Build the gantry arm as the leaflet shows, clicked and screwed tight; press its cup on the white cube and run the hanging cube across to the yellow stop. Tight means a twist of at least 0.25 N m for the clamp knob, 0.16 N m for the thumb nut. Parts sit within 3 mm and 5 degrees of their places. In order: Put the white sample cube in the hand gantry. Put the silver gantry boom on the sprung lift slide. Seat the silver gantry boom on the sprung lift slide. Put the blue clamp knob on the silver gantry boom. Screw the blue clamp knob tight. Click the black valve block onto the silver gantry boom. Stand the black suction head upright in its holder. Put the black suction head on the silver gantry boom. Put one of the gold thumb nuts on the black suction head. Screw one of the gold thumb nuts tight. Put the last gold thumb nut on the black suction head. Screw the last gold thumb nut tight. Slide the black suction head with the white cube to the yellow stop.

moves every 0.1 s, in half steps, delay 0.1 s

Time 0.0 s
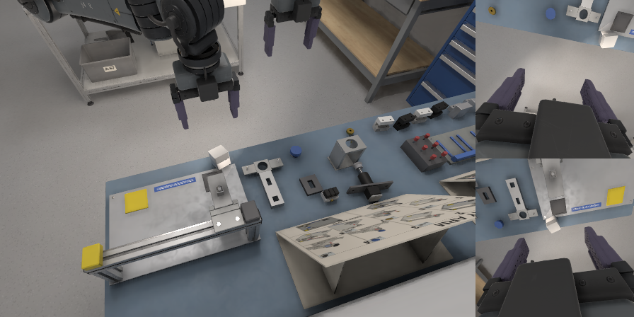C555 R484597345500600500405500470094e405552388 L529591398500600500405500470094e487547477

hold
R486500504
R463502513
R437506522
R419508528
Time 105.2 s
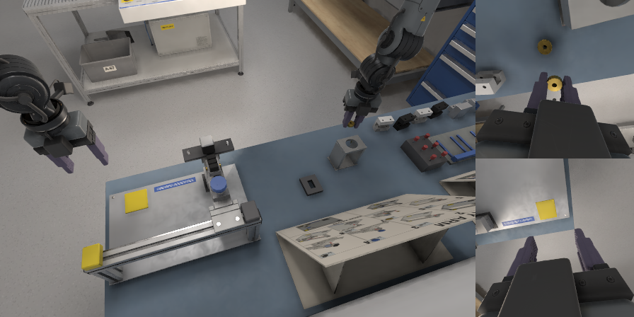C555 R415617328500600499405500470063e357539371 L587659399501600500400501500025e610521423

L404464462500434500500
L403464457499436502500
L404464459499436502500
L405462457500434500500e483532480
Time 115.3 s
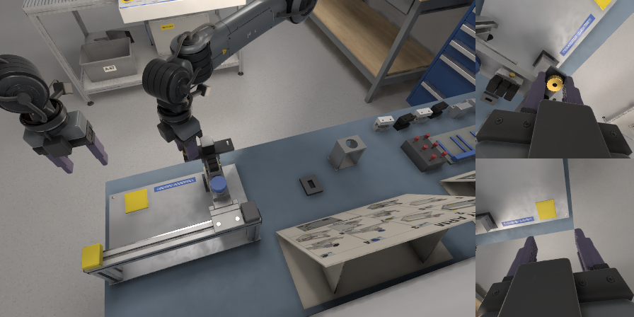C555 R415617328500600499405500470063e357539371 L467629346500600500417500556031e528565410

L499502502500396500500
L500500500500396500500
L501500498501394498500
L498500499500394500500
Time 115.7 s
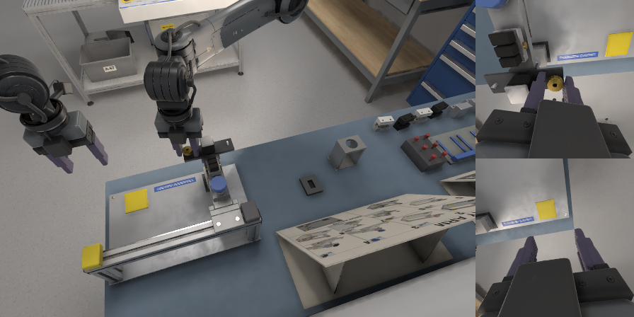C555 R415617328500600499405500470063e357539371 L467630347500600500402500478031e522564409

L500500500500394500500
L502500501501396498500e481496495
L500500500501396498500e498500493
L500500500500394497500e503500497
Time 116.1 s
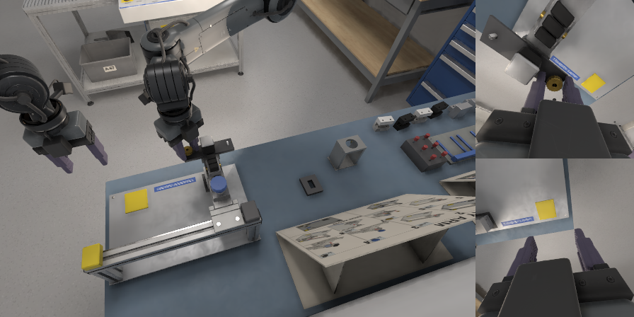C555 R415617328500600499405500470063e357539371 L467630346500600501457501410031e518563408

L499500502498394499500e500500500
L500500500500394500500e496500502
L500500500500394500500e497500503
L500500500500394500500e500500503
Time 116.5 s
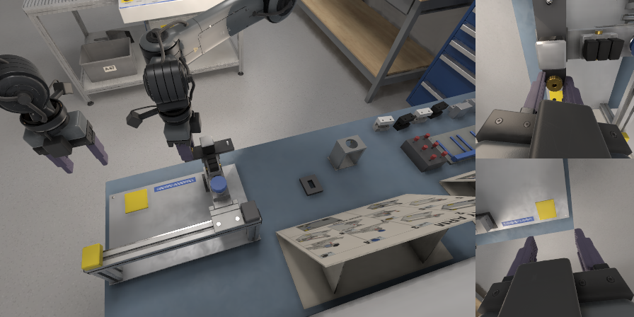C555 R415617328500600499405500470063e357538371 L467629346500600500526500404031e517563408

R500500500 L500502500500394500500e502502501
L500500500500394500500e502502501
L500498500500394500500e502500501
L500500500500402500500e502500501
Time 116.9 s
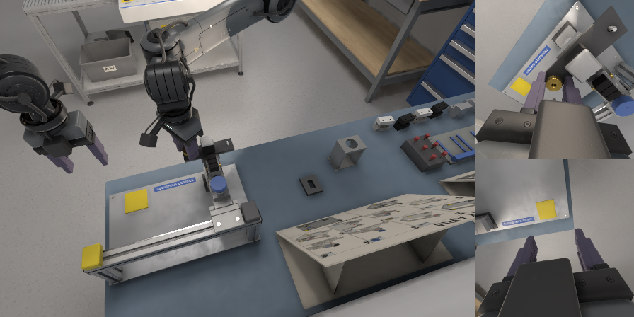C555 R415617328500600499405500470063e357539371 L467629347499600501588501452031e518563408

L500502500500438500500
L500500500
hold
L501500498498500499489
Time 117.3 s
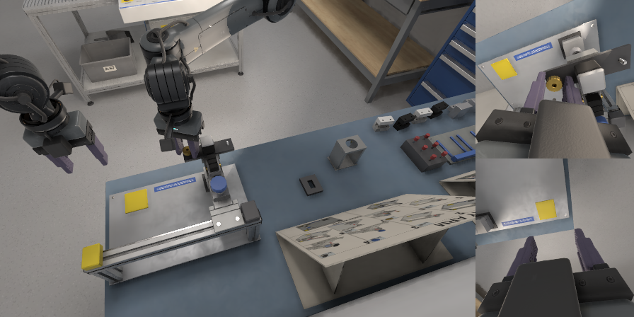C555 R415617328500600499405500470063e357539371 L467630347499600500598501478031e517563409

hold
L500500500
hold
hold
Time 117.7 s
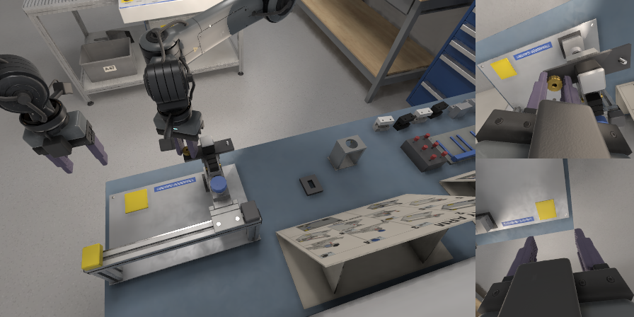C555 R415617328500600499405500470063e357539371 L467630347500600500598500478025e517563409

L500500500500500500491
L500500500500508500500
L500500500500546500500
L500500500500584500500
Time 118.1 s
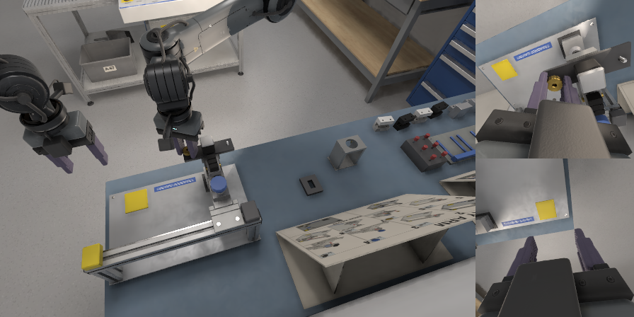C555 R415617328500600499405500470063e357539371 L466630347500600500593500464025e519563409

L503500500500602500500
L503500500500606500500
L501500498500608500500
L501500498501608498500
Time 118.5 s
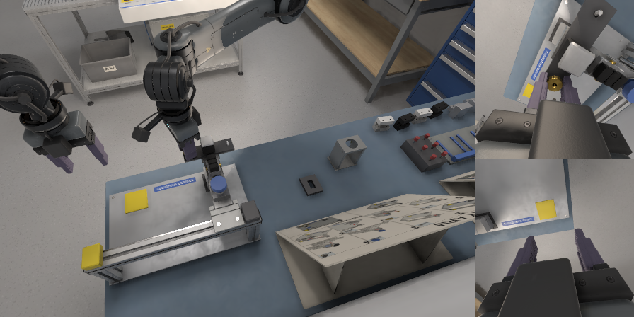C555 R415617328500600499405500470063e357539371 L466630347500600500530500405025e525564409

L501500498501606498500
L503500500500606500500
L503500500500608500500
L501500498500608500500
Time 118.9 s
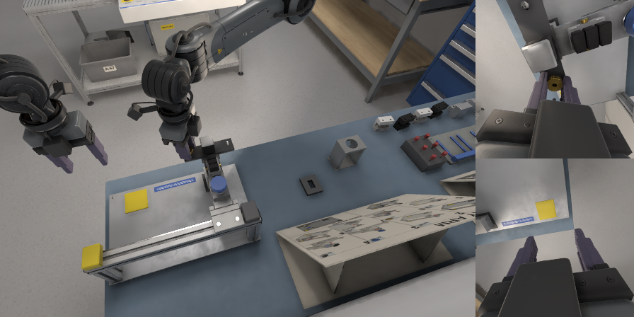C555 R415617328500600499405500470063e357539371 L466630347500600500461500408025e529565410

L501500498500606500500
L501500498500606500500
L501500498500606500500
L501500498500608500500
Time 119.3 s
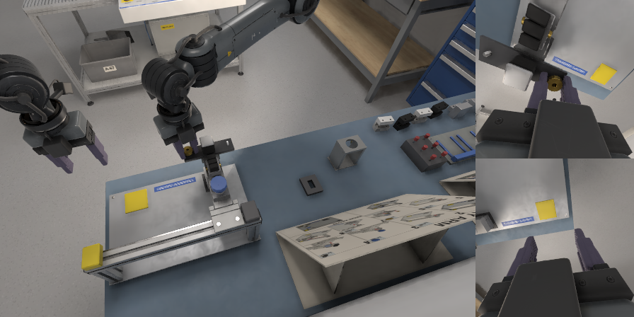C555 R415617328500600499405500470063e357539371 L467630347500600500403500474025e531565410

L501498498500608500500
L501498498500608500500
L501498498500606500500
L501498498500606500500e495496478
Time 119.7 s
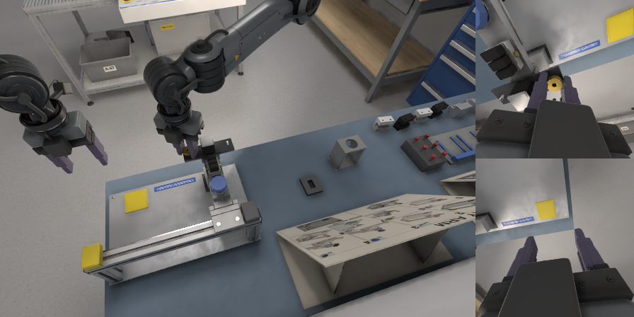C555 R415617328500600499405500470063e357539371 L467630347500600500415500552025e531565408

L501498498500608500500
L501498498500608500500
L501498498500606500500
L501498498498606499500
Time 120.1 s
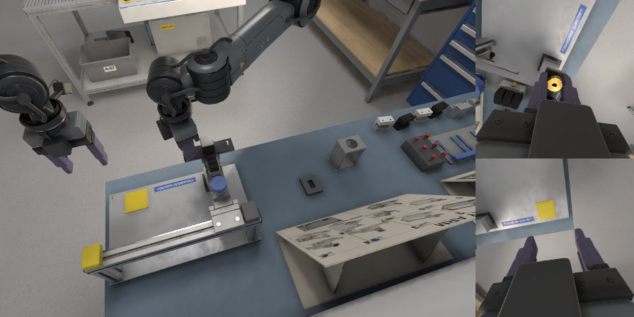C555 R415617328500600499405500470063e357539371 L467630347499600500469500595025e530564403

L501498498498608499500
L501498498500608500500
L501498498500608500500
L501498498498608499500e501496477
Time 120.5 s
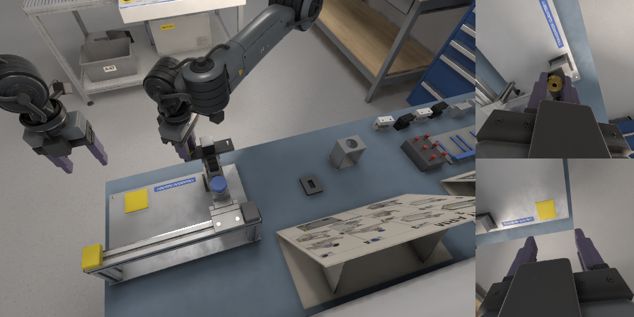C555 R415617328500600499405500470063e357539371 L467630347499600500557500582025e530562395

L501498498498606499500e500500497
L501498498500606500500e497500503
L501498498500608500500e497500503
L501498498500608500500e497500503
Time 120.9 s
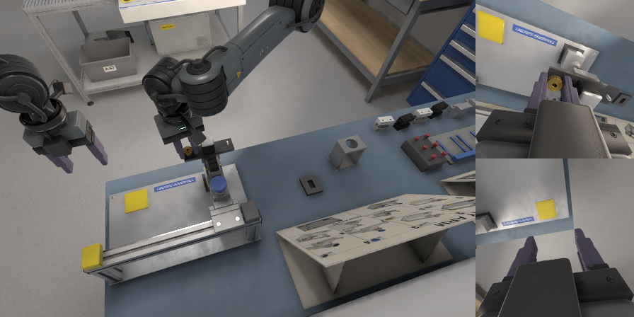C555 R415617328500600499405500470063e357539371 L467630347500600500599500516025e530562394

L501498498500606500500e497500503
L501498498500606500500e497500503
L501498498500608500500e497502503
L501498498500608500500e496502505
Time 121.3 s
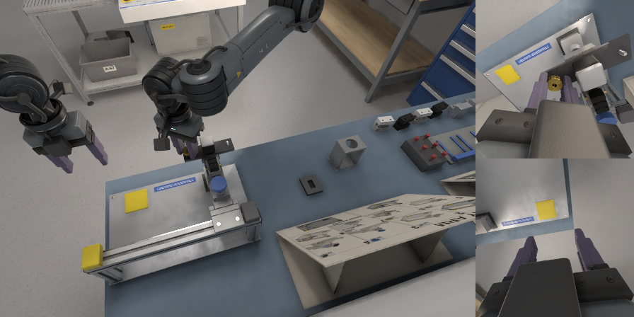C555 R415617328500600499405500470063e357539371 L466630347500600500585500447025e529562395

L501498498500606500500e497500503
L501498498500598500500e498498496
L503498500500562500500
L503498500500522500500
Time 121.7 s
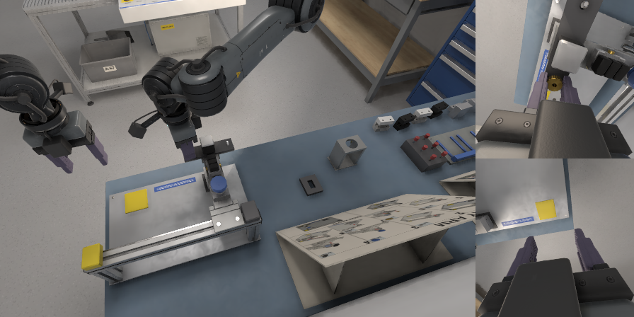C555 R415617328500600499405500470063e357539371 L466630347500600500535500406025e530562394

hold
hold
L501498498500500500510
L501498498500500500506
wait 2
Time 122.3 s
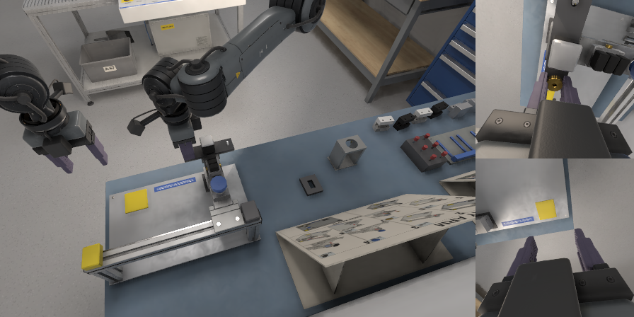C555 R415617328500600499405500470063e357539371 L466630347500600500533500406025e530562393

hold
hold
L500500500500476500500
L500500500500432500500
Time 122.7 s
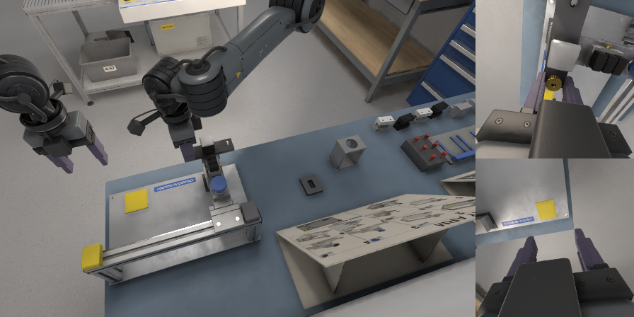C555 R415617328500600499405500470063e357539371 L467630346500600500540500408031e529562394

L500500503500404500500
L499500502500394500500
L500500500500394500500
L501500498500394500500
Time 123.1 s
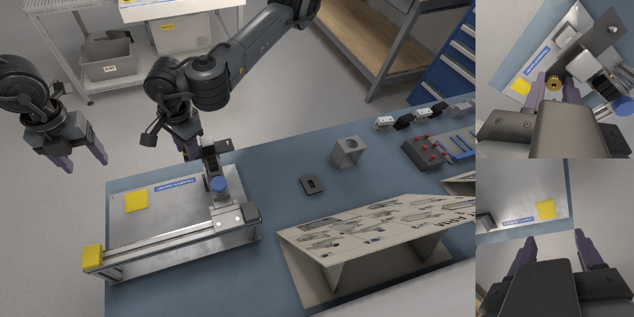C555 R415617328500600499405500470063e357539371 L466630347500600501593501462031e529564402

L500500500498394499500
L500500500498396499500
L500500500500396500500
L500500500500394500500
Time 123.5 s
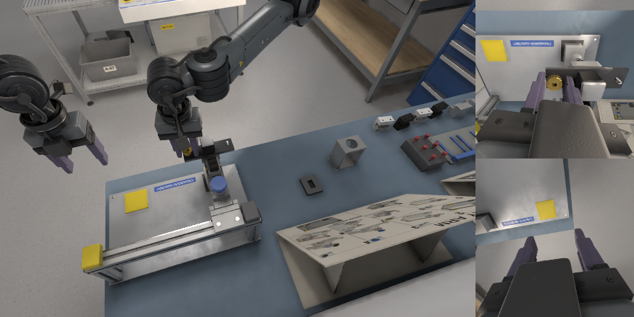C555 R415617328500600499405500470063e357539371 L467630347500600501591500541031e530565407

L500500500498394499500
L500500500498396499500
L500500500498396499500
L500498500500394500500
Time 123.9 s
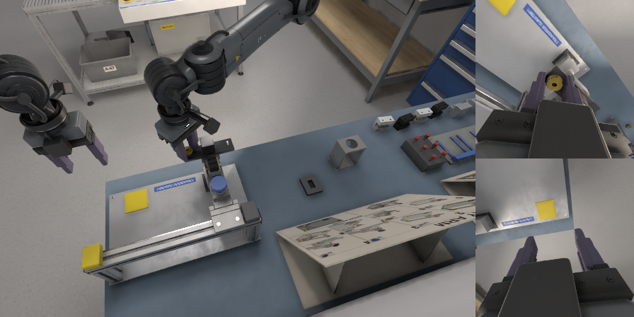C555 R415617328500600499405500470063e357539371 L467630346500600500533500594031e531565409

L500500500500394500500
L500500500498396499500
L500500500498396499500
L500500500500394500500
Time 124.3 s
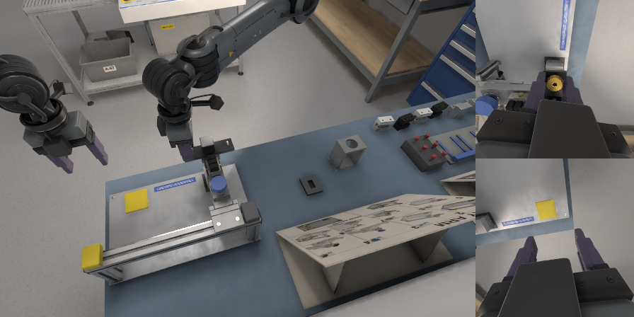C555 R415617328500600499405500470063e357539371 L467630347500600500464500593031e530565410

L500500500500394500500e481498497
L498498499498396499500
L500500500498396499500
L501500498500394500500
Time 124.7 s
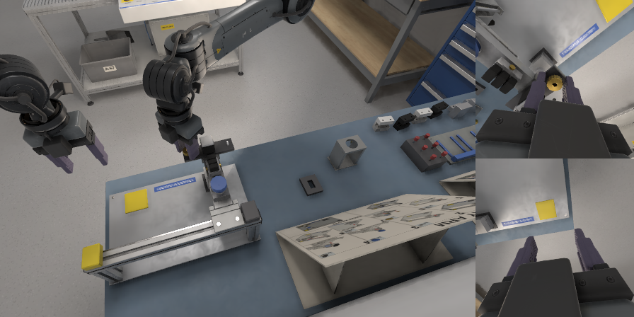C555 R415617328500600499405500470063e357539371 L467630346500600500404500529031e526564409

L500500500500394500500
L500500500500394500500
L500500500500396500500
L499500502501396498500
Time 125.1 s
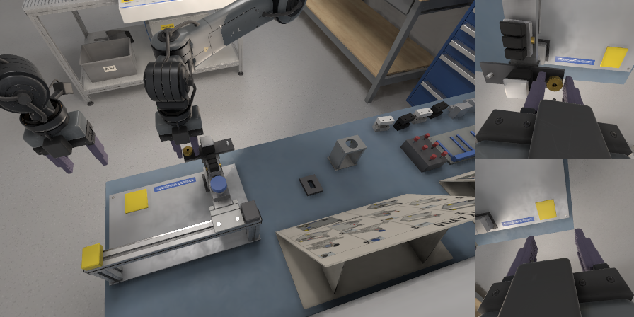C555 R415617328500600499405500470063e357539371 L467630346500600500413500450031e520563409

L499500502501394498500e481496495
L500500500500394500500e500500497
L503502500500396497500e504500498
L500500500500396500500e503500500
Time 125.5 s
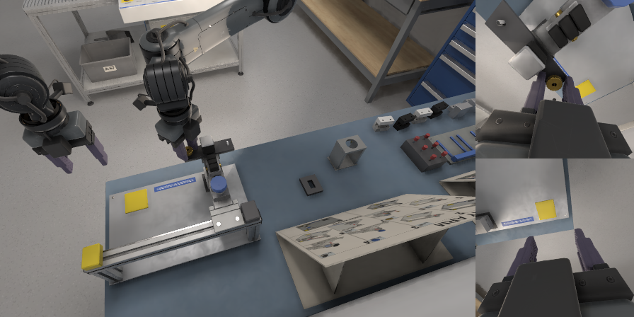C555 R415617328500600499405500470063e357539371 L467630347500600500476500403031e518563408

L500500500500394500500e502500501
L502500501500394500500e497500500
L500500500500394500500e496498502
L497500500500394500500e499500502
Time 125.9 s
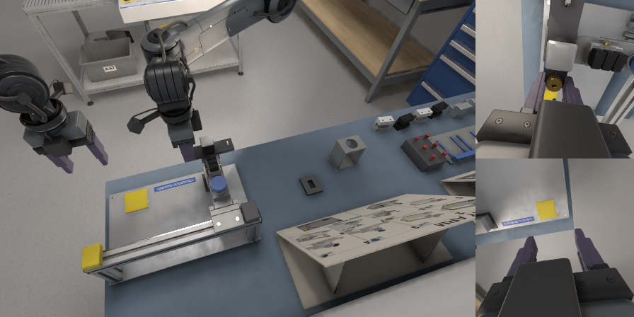C555 R415617328500600499405500470063e357539371 L467630347500600501554501416031e517563408

L500500500500394500500e502500501
L500500500500392500500e502500501
L500500500500418500500e503500500
L500500500498462499500
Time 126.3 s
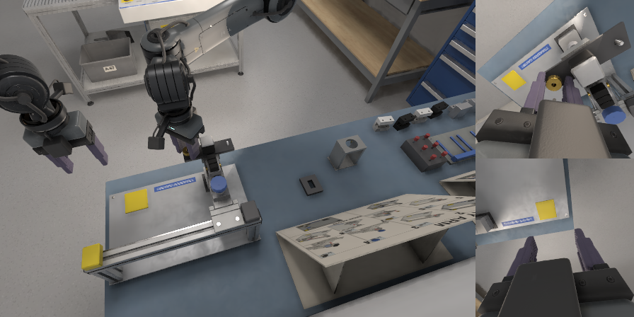C555 R415617328500600499405500470063e357539371 L467630347499600500595501469031e518563409

hold
L500500500500498500500
L500500500500500500489
hold
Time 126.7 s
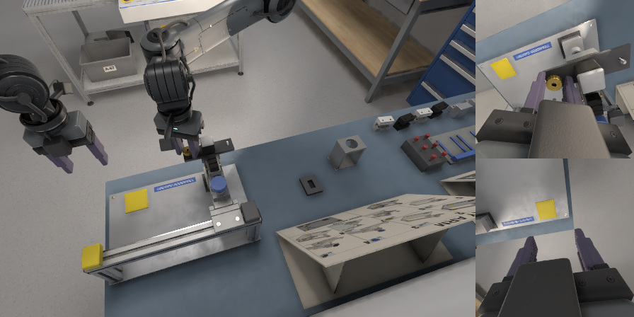C555 R415617328500600499405500470063e357539371 L467630347500600500598500478031e518563409

hold
hold
hold
hold
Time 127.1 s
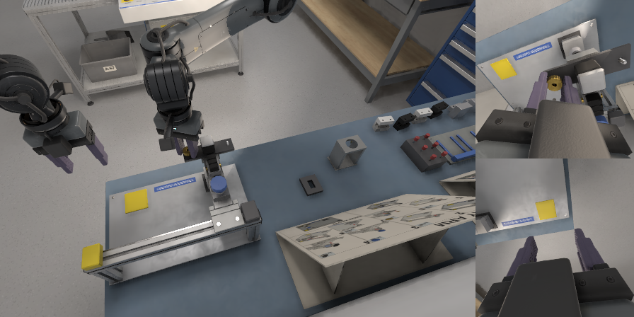C555 R415617328500600499405500470063e357539371 L467630347500600500598500478025e518563409

L501500498500524500492
L501500498500566500492
L501500498500596500500
L501500498500604500500
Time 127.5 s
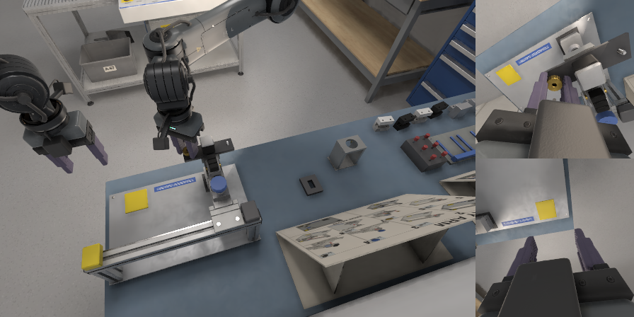C555 R415617328500600499405500470063e357539371 L467630347500600500580500440025e522564409

L501500498500606500500
L501500498500606500500
L501500498500606500500
L501500498500606500500
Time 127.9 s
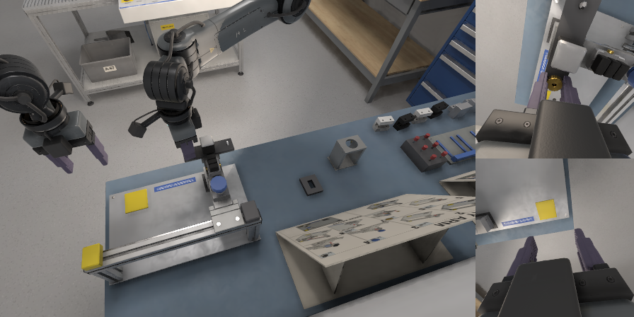C555 R415617328500600499405500470063e357539371 L467630347500600500513500401025e527565410

L501500498500608500500
L501500498501608498500
L501500498501606498500
L501500498500606500500
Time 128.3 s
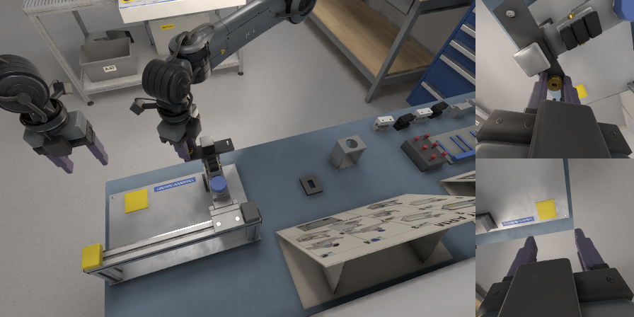C555 R415617328500600499405500470063e357539371 L467630347500600500445500416025e530565410

L501500498500606500500
L501500498500606500500
L501500498500606500500
L501500498500606500500
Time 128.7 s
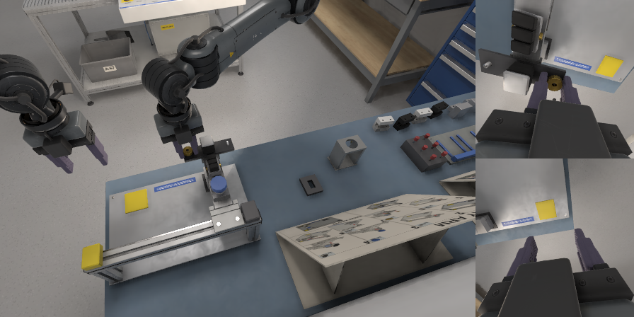C555 R415617328500600499405500470063e357539371 L467630347500600500402500481025e531565409

L501500498500606500500
L501498498500606500500
L501498498500608500500e497498479
L501498498500608500500
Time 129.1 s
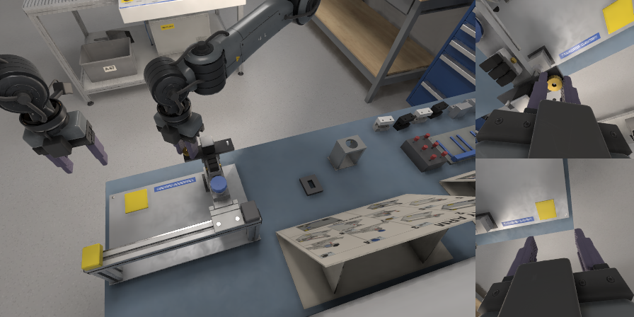C555 R415617328500600499405500470063e357539371 L467630347500600500418500557025e531565407

L501498498500606500500
L501498498500606500500
L501498498500606500500
L501498498498606499500
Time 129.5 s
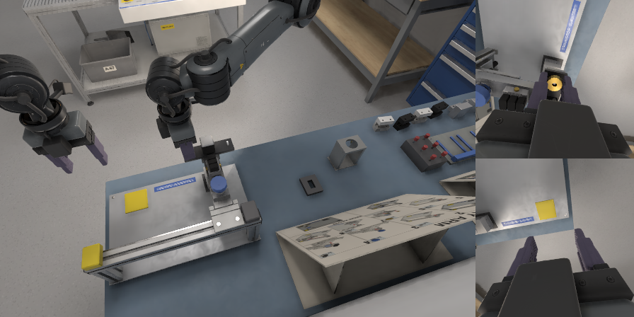C555 R415617328500600499405500470063e357539371 L467630347500600500484500599025e529564401

L501498498498606499500
L501498498500606500500
L501498498500608500500e501494477
L501498498500608500500e503498497
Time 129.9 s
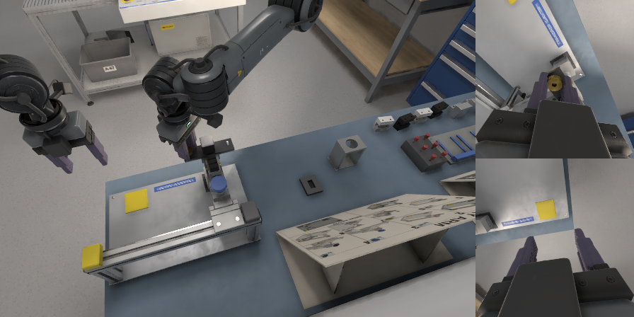C555 R415616328500600499405500470063e357539371 L467630347500600500559500580025e529562394

L501498498500606500500e500500503
L501498498500606500500e499502504
L501498498500606500500e499502504
L501498498500606500500e499502502
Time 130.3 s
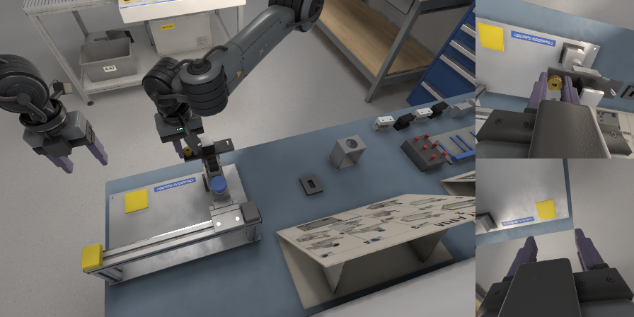C555 R415617328500600499405500470063e357539371 L467630347500600500600500503025e529562395

L502498501500582500500e499502502
L502498501500540500500
L501498498500512500500
hold
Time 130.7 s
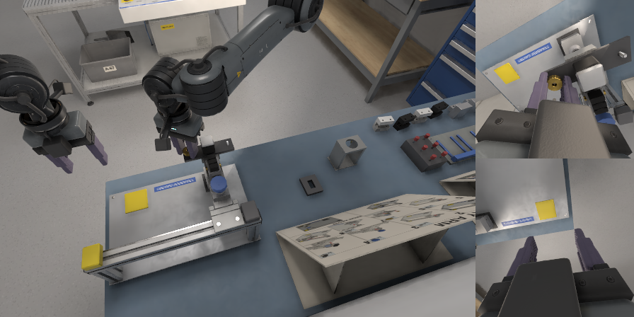C555 R415617328500600499405500470063e357539371 L467630347500600500594500467024e529562395

hold
L501498498500502500510
L501498498500502500506
hold
hold
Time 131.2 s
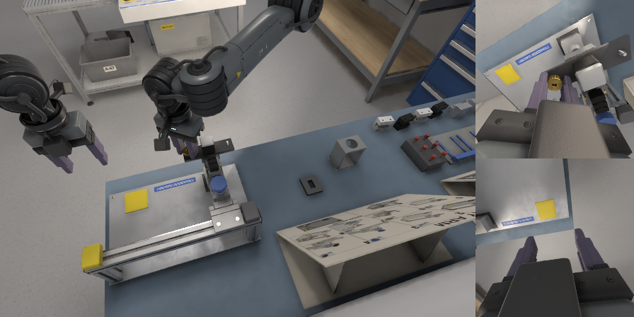C555 R415617328500600499405500470063e357539371 L467630347500600500594500466031e529562395

L499500502500500500500
hold
hold
hold
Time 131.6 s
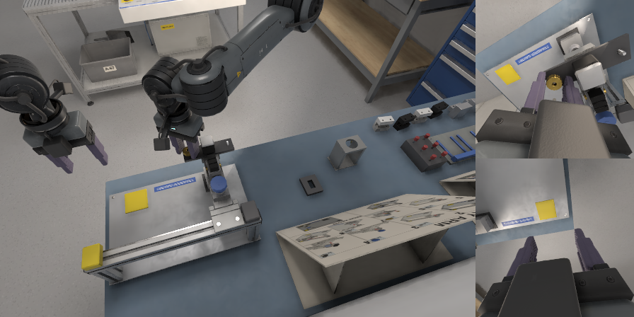C555 R415617328500600499405500470063e357539371 L467630347500600500594500466030e529562395

L498472499495500503500e490508536
L500444497491498508500e487512568
L513430503482488516500e524512575
L535430506476476522515e576510561
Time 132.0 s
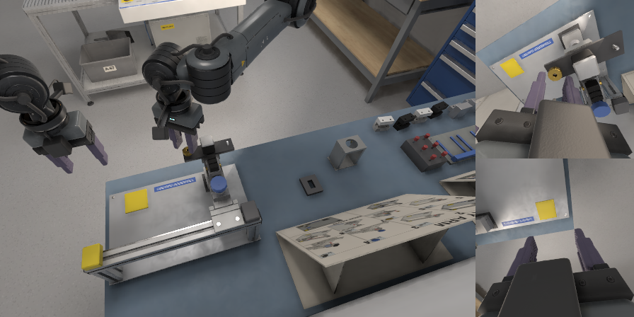C555 R415617328500600499405500470063e357539371 L468617346491599490596506472030e530564406

L565466518485460518500e600504558
L588508529498444514500e603494558
L598528533507438511500e599488560
L599530534509438511500
